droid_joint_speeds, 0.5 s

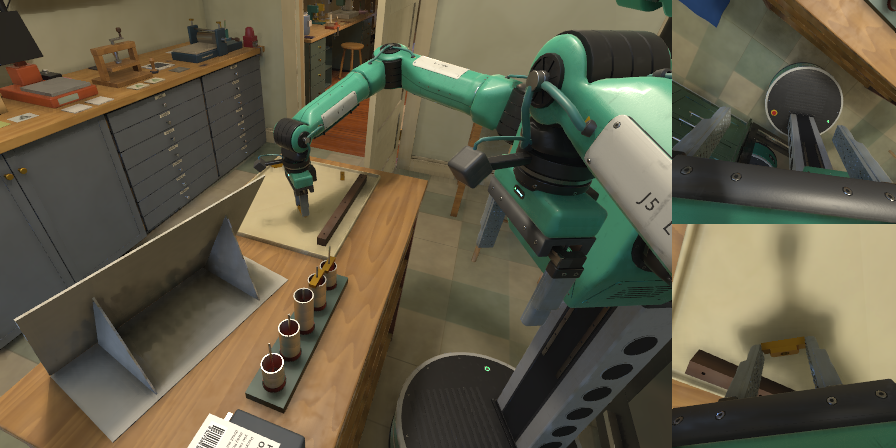R joints 97 55 -111 99 -86 78 26, 572 -338 52, -8 -2 -100, 29 -96 -1, 45. L joints 111 54 -72 136 125 -104 88, 332 208 330, 0 0 -100, 0 -100 0, 110. Torso joints 642. Base. Camera 556 487 614, -8 -80 -60, -100 7 3

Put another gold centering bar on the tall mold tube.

[-0.07, 0.29, 0.08, 0.28, -0.33, -0.53, -0.32, 0.68, 0.00, 0.00, 0.00, 0.00, 0.00, 0.00, 0.00, 0.00, 0.000, 0.000, 0.000, 0.000]
